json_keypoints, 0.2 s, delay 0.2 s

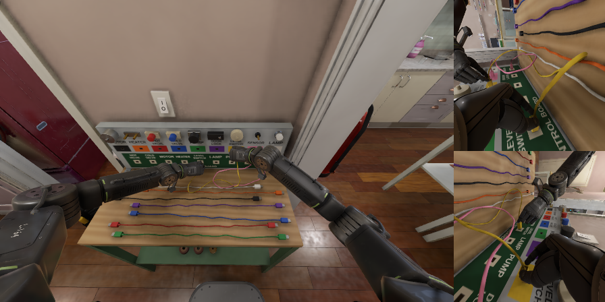R 608 -43 960, 77 -1 -64, 1 100 0, 4, tips 12 27 104, 13 51 105, 5 37 63, -8 34 55, -18 33 50. L 609 140 863, 77 -1 -64, 1 100 1, 1, tips 13 -29 105, 13 -49 106, 6 -36 63, -9 -34 56, -18 -33 50. Base. Head 0 45. Camera 136 1 1462, 71 0 -71, 0 -100 0
{"right": {"points": [515.9, -41.5, 1036.9, 608.0, -54.6, 960.2, 608.3, -30.5, 960.3], "thumb": [12.4, 27.2, 104.2], "index": [13.0, 51.0, 105.3], "middle": [5.5, 37.0, 62.5], "ring": [-8.4, 33.7, 55.5], "little": [-18.3, 32.6, 49.6]}, "left": {"points": [516.4, 140.4, 939.6, 608.9, 150.2, 863.0, 608.6, 129.3, 862.9], "thumb": [12.6, -29.3, 105.0], "index": [13.2, -49.1, 105.7], "middle": [5.6, -36.3, 62.8], "ring": [-8.6, -33.8, 55.7], "little": [-18.2, -32.8, 50.1]}, "base": [0.0, 0.0, 0.000], "head": [0.000, 0.785]}

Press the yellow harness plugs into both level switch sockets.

{"right": {"points": [521.5, -42.0, 1036.8, 613.6, -52.9, 959.9, 613.8, -32.9, 959.9], "thumb": [12.6, 32.5, 104.1], "index": [13.9, 43.4, 105.4], "middle": [5.5, 37.0, 62.7], "ring": [-8.5, 33.6, 55.5], "little": [-17.6, 32.5, 49.2]}, "left": {"points": [522.0, 139.5, 939.4, 614.1, 148.9, 862.5, 613.9, 128.9, 862.4], "thumb": [13.8, -46.2, 99.4], "index": [16.2, -32.5, 100.2], "middle": [5.6, -36.3, 61.3], "ring": [-8.6, -33.9, 54.7], "little": [-17.7, -32.9, 49.6]}, "base": [0.1, 0.0, 0.000], "head": [0.002, 0.787]}
